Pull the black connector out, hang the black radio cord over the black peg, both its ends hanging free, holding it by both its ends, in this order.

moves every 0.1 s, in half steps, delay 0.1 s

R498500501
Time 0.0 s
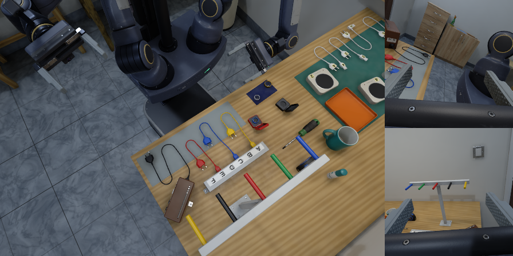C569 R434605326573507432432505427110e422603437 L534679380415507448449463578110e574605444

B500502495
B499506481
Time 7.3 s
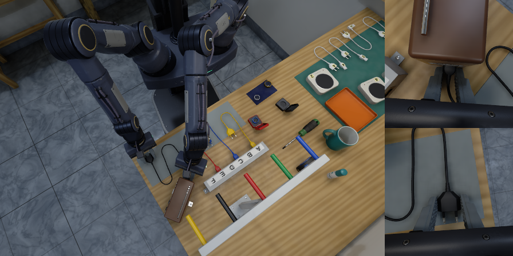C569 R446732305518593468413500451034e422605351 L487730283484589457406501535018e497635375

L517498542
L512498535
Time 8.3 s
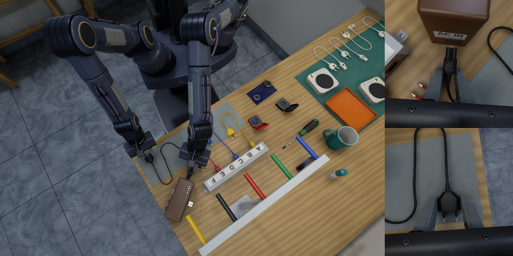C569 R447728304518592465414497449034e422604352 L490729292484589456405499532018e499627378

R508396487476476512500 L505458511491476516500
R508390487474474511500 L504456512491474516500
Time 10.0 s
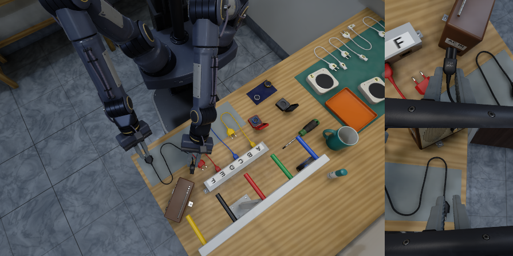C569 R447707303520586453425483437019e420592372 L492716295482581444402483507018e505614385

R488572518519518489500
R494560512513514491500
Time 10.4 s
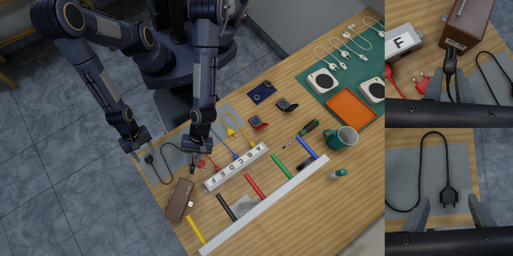C569 R445722306521590462417497445058e415600360 L492716295482581444402483507018e505614385

R509534491
R508528490
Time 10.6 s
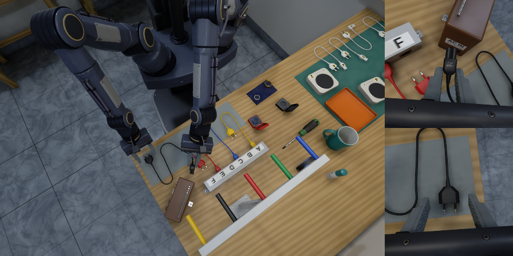C569 R445728305522591464415500447058e414604356 L492716295482581444402483507018e505614385

R504516495
hold
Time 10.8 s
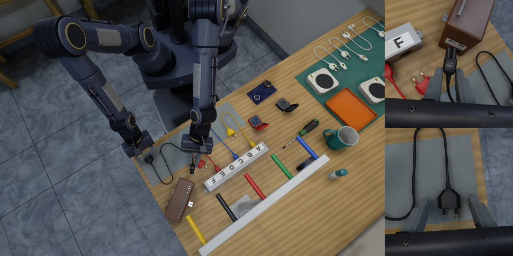C569 R445730305522591464415500447058e415606352 L492716295482581444402483507018e505614385

hold
R501498502500500500460
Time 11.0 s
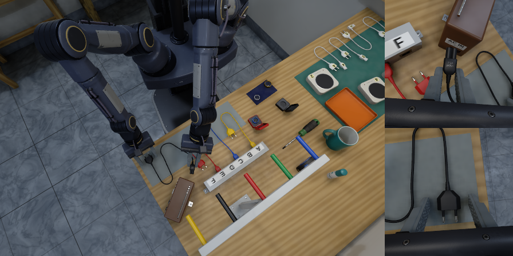C569 R446732304522591464415500447058e415607352 L492716295482581444402483507018e505614385

R501498502500500500460
R501498502500502500460
hold
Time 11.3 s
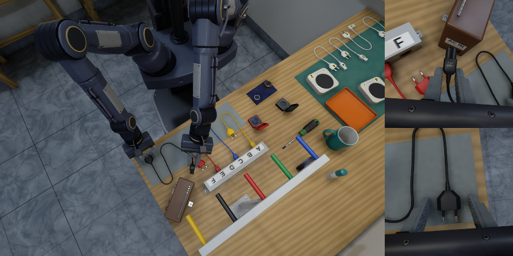C569 R446732304522591464415500447058e415607352 L492716295482581444402483507018e505614385

R502498503500500500460
R501498502500500500462
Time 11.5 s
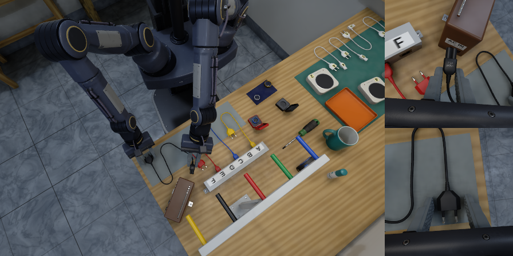C569 R446732304522591464415500448038e415607351 L492716295482581444402483507018e505614385

hold
R500498503
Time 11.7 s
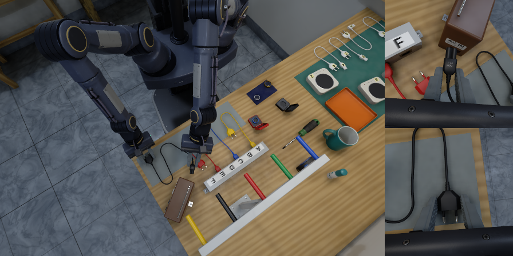C569 R446732304522591464415500448034e415607351 L492716295482581444402483507018e505614385

hold
hold
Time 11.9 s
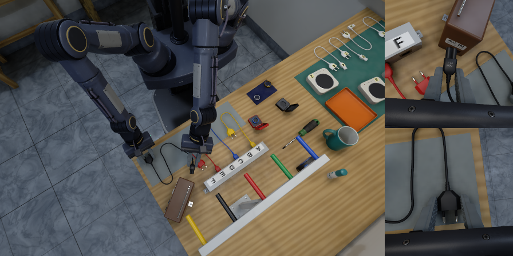C569 R446732304522591464415500448034e415607351 L492716295482581444402483507018e505614385

R501498502
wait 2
R503470498492492503500 L503494505498494504500
R505438494486486508500 L503490508496488508500
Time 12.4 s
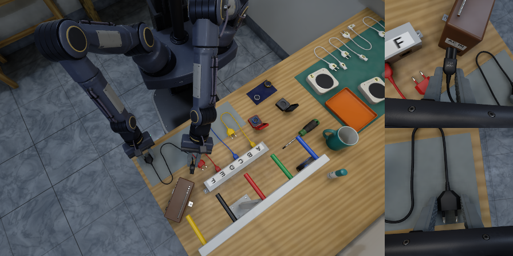C569 R446732304522591464415500448034e415607351 L492716295482581444402483507018e505614385

R506408491478480510500 L505484511494484512500
R508394490476476512500 L506484513494482512500
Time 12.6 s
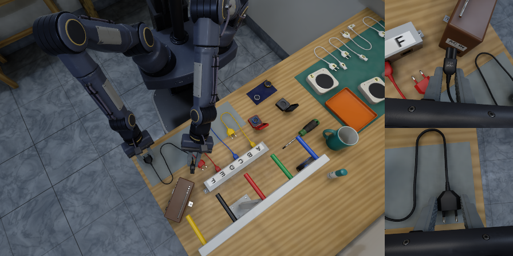C569 R446728303522590462417497445034e416603356 L492715295482580443402481504018e506613385

R508386487474474511500 L506482513493480515500
R510384486472474512500 L505484511493480515500
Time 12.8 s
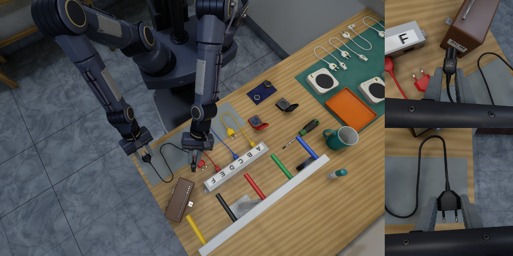C569 R447715302522587455423487437034e417597364 L492713296482577439403476497018e510611386

R516386484472474512500 L510484510493480515500
R522390482473474514500 L512484511493480515500
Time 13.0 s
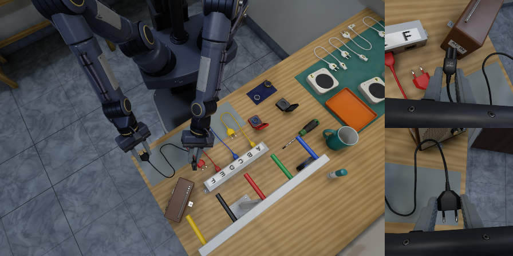C569 R447703300523583449430477432034e417592374 L493712297483575436405471491018e516609386

R527396479475474513500 L517484510493480515500
R532402475474476511500 L521486510493480515500
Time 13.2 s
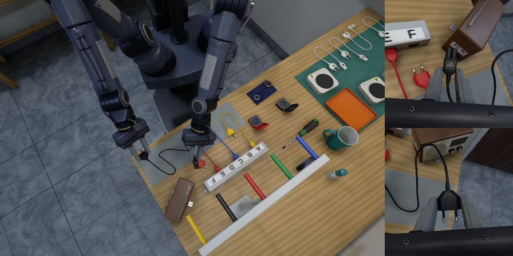C569 R449692298524579443438467429034e417589383 L494710298484573433407465484018e524608385

R533412474475478510500 L531484510491476516500
R537424476477480509500 L542484512489472520500
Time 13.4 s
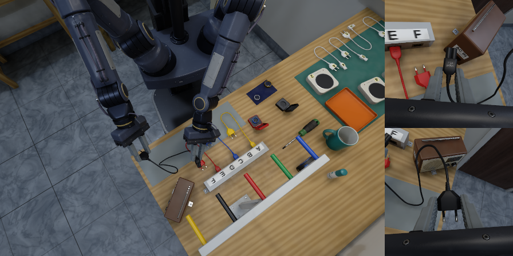C569 R452681295526574438447458427034e415588388 L496709299486570430411460479018e531608384

R540434477480480509500 L556484510488470521500e600520496
R542436476480480509500 L566484510489470522500e609530499
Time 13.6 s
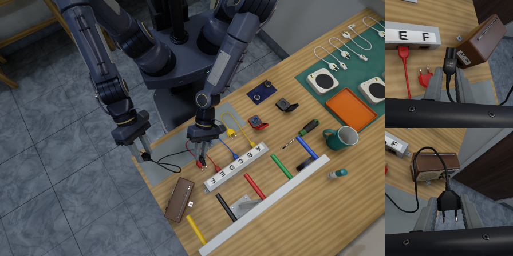C569 R456673292528570434454450427034e415587391 L500707300488567426416454471018e540609384

R545440473480480509500 L573486510490470521500e608534505
R549440473479480508500 L575486509489470520500e602538509
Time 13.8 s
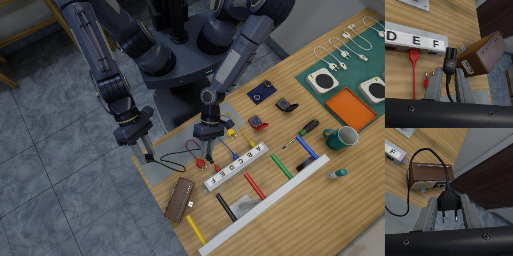C569 R460667290531566432461443428034e415587391 L507706301492563423424446464018e551612384

R550442470479480508500 L575488509488470521500e594544512
R553440468477480509500 L577488509489470522500e593548518
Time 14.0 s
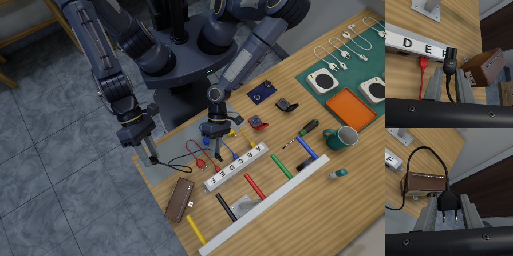C569 R465661286534562429468437429034e415587390 L515704301496560420432439458018e562616385

R556442468478480510500e507504475 L577488509489470522500e589550523
R559442469478480510500 L578486511489468522500e583554525
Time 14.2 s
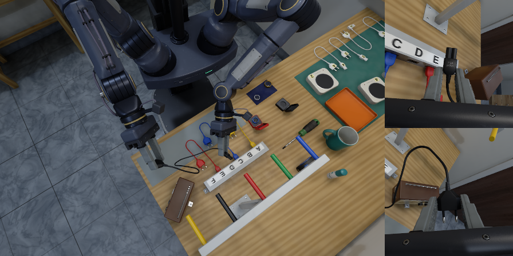C569 R470655283537558427475431432034e416587389 L523703302500556417442432454018e571620387

R555444467479482508500 L576488511488468521500e578556528
R559442469479480508500 L576488511488468521500e578566531
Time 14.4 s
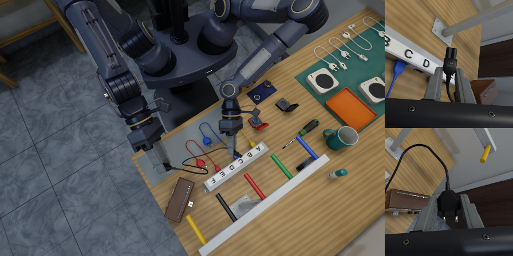C569 R476649279540554426483425436034e417588386 L531702303505553416454426451018e580626389

R556444468480480509500 L576488511489470520500e576576535
R553446471480480509500 L576488511489470520500e570578537
